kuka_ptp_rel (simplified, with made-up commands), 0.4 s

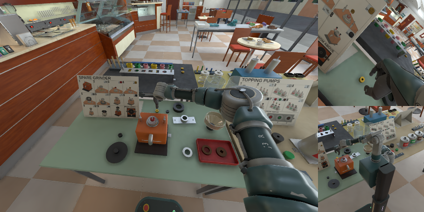R joints 88 13 -106 75 59 -52 64, 655 77 105, -2 0 -100, 97 25 -2, 19, tips 15 23 124, 15 70 125, 6 44 73, -10 40 66, -21 39 59. Torso joints 693. Base. Head 6 46. Camera 135 6 635, 69 7 -72, 10 -99 0

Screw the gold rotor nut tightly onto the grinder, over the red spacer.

PTP_REL {A1 -5.01, A2 -3.62, A3 -0.92, A4 -10.56, A5 0.70, A6 6.34, A7 -5.73}
GRIP(21.2)
SET_thumb({thumb_x 0.1, thumb_y 1.0, thumb_z 0.5})
SET_index({index_x 0.1, index_y 0.8, index_z 0.5})
SET_middle({middle_x 0.0, middle_y -0.2, middle_z 0.3})
SET_ring({ring_x 0.0, ring_y 0.7, ring_z 0.4})
